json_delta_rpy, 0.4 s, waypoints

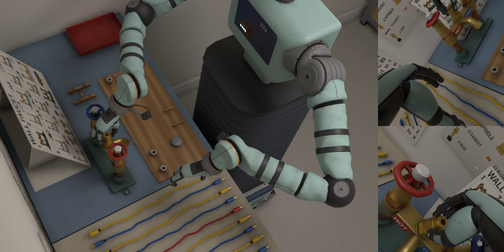R 562 9 166, -1 1 -100, 100 8 -1, 21, tips 13 23 104, 21 56 105, 4 57 105. L 411 239 153, 0 0 -100, -94 33 0, 71, tips 13 2 105, 20 -81 105, 5 -81 105. Base. Camera 813 694 1458, -32 -40 -86, -86 50 9

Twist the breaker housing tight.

{"right": {"position": {"x": 1.4, "y": 1.1, "z": 1.3}, "rotation": {"roll": -0.3, "pitch": -0.2, "yaw": -49.6}, "grip": 0.10, "thumb": {"thumb_x": 0.8, "thumb_y": -0.6, "thumb_z": 0.2}, "index": {"index_x": 0.1, "index_y": 0.8, "index_z": -0.1}, "middle": {"middle_x": -0.1, "middle_y": 0.8, "middle_z": 0.0}}, "left": {"position": {"x": 0.5, "y": -0.1, "z": -0.2}, "grip": 0.88, "index": {"index_x": 0.0, "index_y": -0.2, "index_z": 0.0}, "middle": {"middle_x": -0.1, "middle_y": 0.5, "middle_z": -0.1}}, "base": {"forward": 0.0, "left": -0.1, "turn_left": 0.0}}
